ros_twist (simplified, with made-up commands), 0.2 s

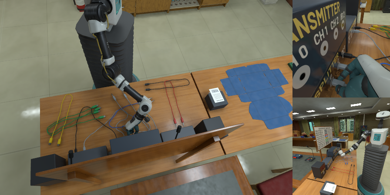R 375 -650 57, 31 -53 -79, -86 -50 0, 0, tips 13 38 123, 15 60 126, 6 45 62, -10 43 56, -22 42 51. Base. Camera 441 -945 1231, -5 45 -89, 96 27 8

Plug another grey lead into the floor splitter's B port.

twist: {linear: {x: 0.001, y: -0.003, z: -0.002}, angular: {x: 0.00, y: 0.00, z: 0.00}}
gripper: {position: 0.000}
thumb: {thumb_x: 0.000, thumb_y: -0.003, thumb_z: 0.005}
index: {index_x: -0.002, index_y: 0.001, index_z: 0.005}
middle: {middle_x: 0.000, middle_y: 0.000, middle_z: 0.000}
ring: {ring_x: 0.000, ring_y: 0.000, ring_z: 0.000}
little: {little_x: 0.000, little_y: 0.000, little_z: 0.000}
cmd_vel: {linear: {x: 0.000, y: 0.000}, angular: {z: 0.00}}
